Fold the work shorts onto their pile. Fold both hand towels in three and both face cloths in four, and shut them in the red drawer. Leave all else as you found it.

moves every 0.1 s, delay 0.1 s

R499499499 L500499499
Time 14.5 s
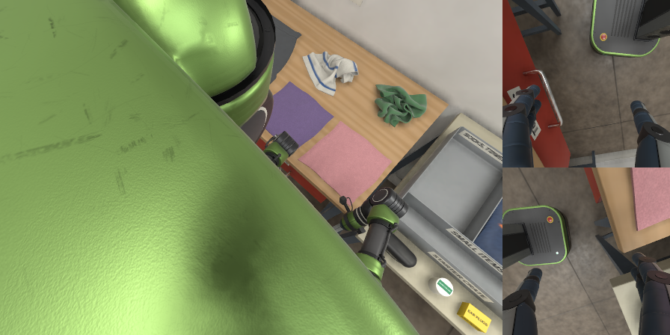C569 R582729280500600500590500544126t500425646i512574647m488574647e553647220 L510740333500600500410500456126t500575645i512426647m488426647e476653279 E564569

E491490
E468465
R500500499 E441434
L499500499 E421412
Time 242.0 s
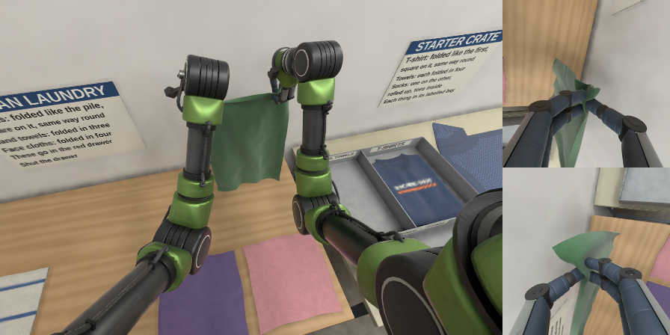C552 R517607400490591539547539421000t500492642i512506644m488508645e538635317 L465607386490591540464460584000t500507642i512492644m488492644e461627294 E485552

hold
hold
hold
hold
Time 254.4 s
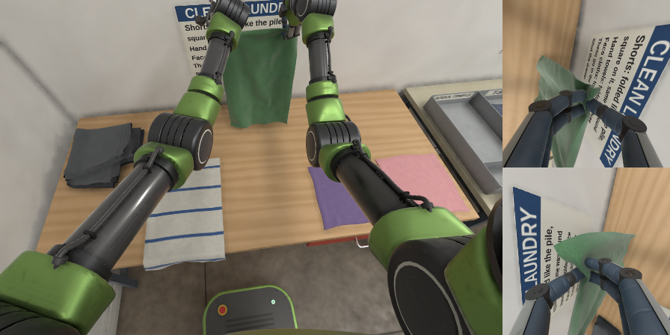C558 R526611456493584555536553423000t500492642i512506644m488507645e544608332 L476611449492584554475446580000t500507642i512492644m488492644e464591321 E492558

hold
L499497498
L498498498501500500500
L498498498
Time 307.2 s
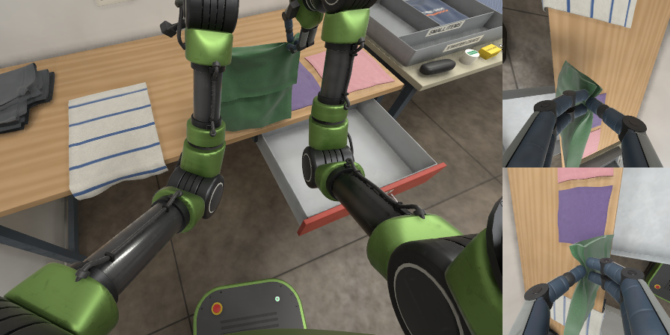C558 R524588399489591539549539422000t500491642i512508644m488509645e543621324 L471588385489591539469460586000t500509644i512495646m488495646e468618306 E492558

R500498498
B500499500
B500494501
B499484504
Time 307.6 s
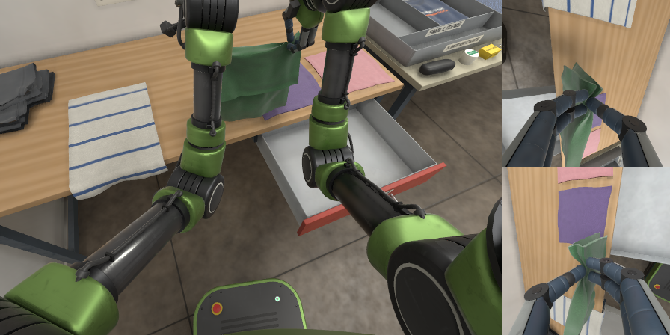C558 R524588399490591539549539422000t500491643i512508644m488509645e543621325 L471588385490591539469460586000t500509644i512495646m488495646e468618307 E492558

B498473507
B498463508
B498454510
B497447512
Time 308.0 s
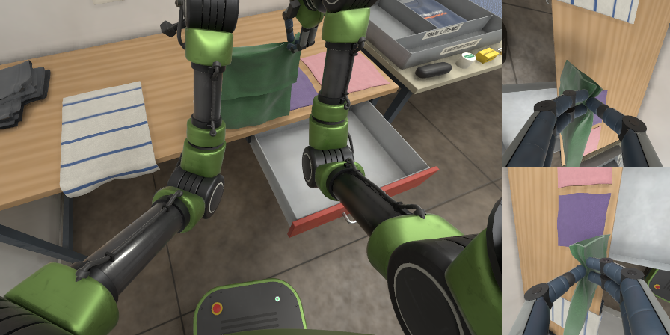C558 R524588399490591539549539422000t500491643i512508644m488509645e544621325 L472588385490591539469460586000t500509644i512495646m488495646e469618307 E492558

B496442513
B497438514
B497436515
B497435515
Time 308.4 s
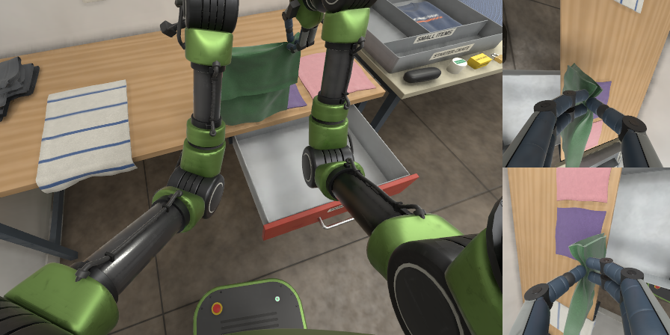C558 R524588399490591539549539422000t500491643i512508644m488508645e543621325 L471588385489591539469460586000t500509644i512495646m488495646e468618307 E492558

B496437514
B497441513
B497446512
B497453510
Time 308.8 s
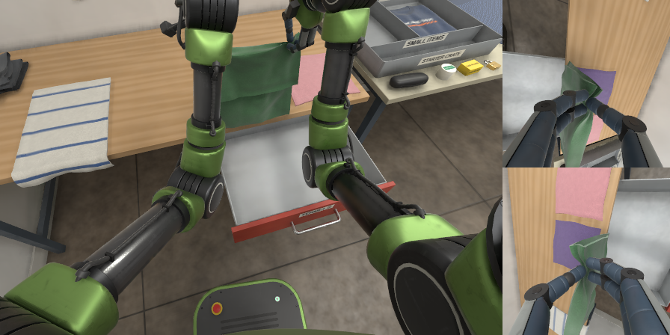C558 R524588399489591539549539422000t500491643i512508644m488508645e542620325 L471588385489591539469459586000t500509644i512495646m488495646e467618307 E492558

B498462509
B499471507
B499481504
B499492502
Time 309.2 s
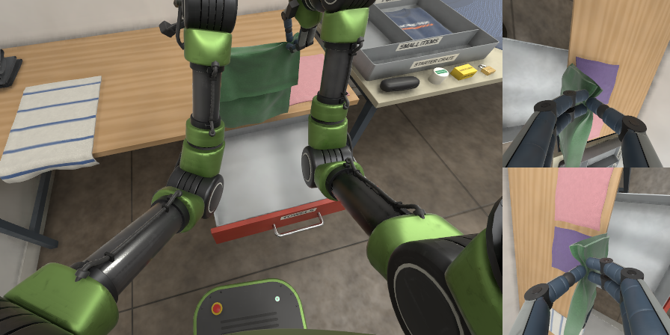C558 R523588399489591539549539422000t500491643i512508644m488508645e541620324 L470588385489591539469460586000t500509644i512495646m488495646e466618306 E492558

hold
hold
hold
hold
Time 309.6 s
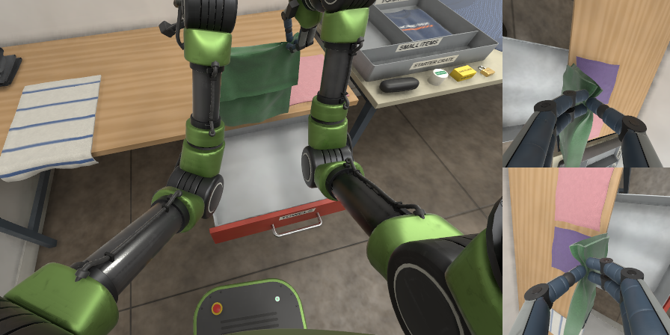C558 R524588399490591539549539422000t500491643i512508644m488508645e543620325 L471588385490591539469460586000t500509644i512495646m488495646e468618307 E492558

hold
hold
hold
hold
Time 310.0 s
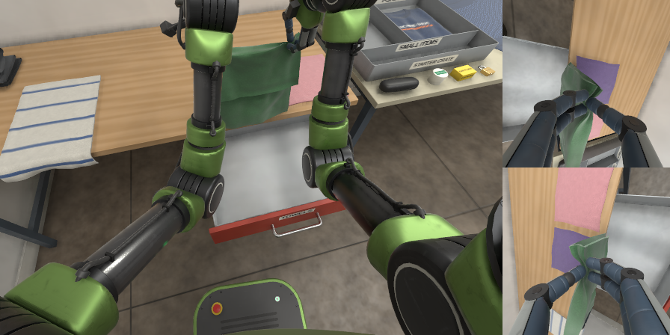C558 R524588399489591539549539422000t500491643i512508644m488508645e543621325 L471588385489591539469460586000t500509644i512495646m488495646e468618306 E492558

hold
E499499
E495493
E491487
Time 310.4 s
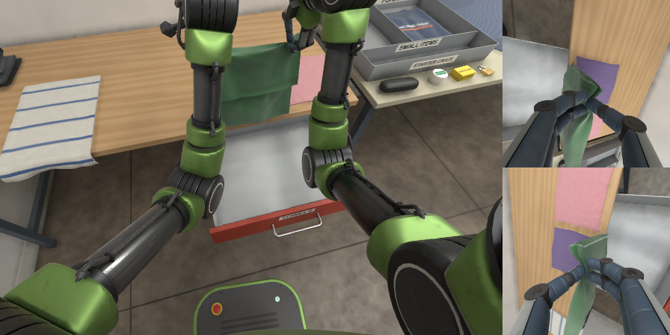C558 R523588399489591539550539422000t500491643i512508644m488508645e542621325 L470588385489591539469460586000t500509644i512495646m488495646e467618306 E492558

E492487
hold
hold
hold
